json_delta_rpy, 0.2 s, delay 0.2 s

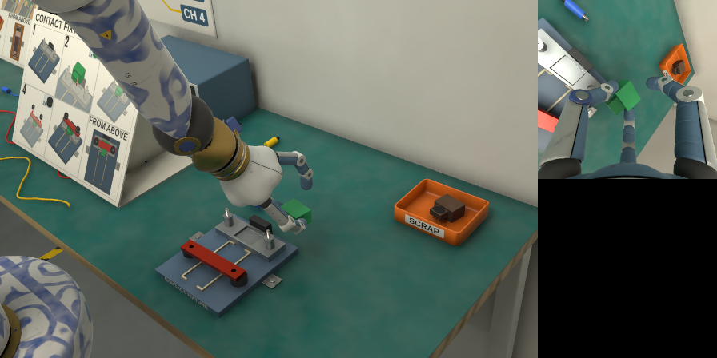R 526 -106 102, 58 -8 -81, 29 -91 29, 48, tips 0 -24 150, 34 19 147, -28 20 149. Base. Camera 8 -615 651, 57 60 -57, 67 -73 -11

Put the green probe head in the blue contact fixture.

{"arm": {"position": {"x": -8.7, "y": 22.1, "z": -13.0}, "rotation": {"roll": -0.2, "pitch": -0.4, "yaw": 1.9}, "grip": 0.24}}
